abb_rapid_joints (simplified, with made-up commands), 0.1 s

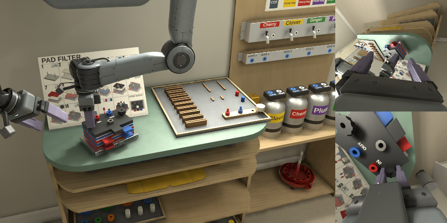R joints -3 1 -97 90 70 -87 114, 55 94 113, 0 0 -100, -100 -5 0, 30. L joints -51 63 -90 117 57 11 30, -139 176 244, 41 -54 -73, 35 84 -43, 94. Torso joints 737. Base. Camera -954 -77 735, 85 -9 -51, -12 -99 -1
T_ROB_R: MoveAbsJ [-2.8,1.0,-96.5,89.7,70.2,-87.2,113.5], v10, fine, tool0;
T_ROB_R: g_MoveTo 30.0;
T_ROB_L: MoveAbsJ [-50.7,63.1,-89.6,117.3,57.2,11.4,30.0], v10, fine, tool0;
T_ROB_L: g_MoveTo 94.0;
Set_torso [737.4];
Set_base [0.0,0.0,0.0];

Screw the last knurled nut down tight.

T_ROB_R: MoveAbsJ [-2.8,1.0,-96.4,89.8,70.3,-87.2,113.6], v10, fine, tool0;
T_ROB_R: g_MoveTo 0.0;
Set_base [-0.1,0.1,0.0];
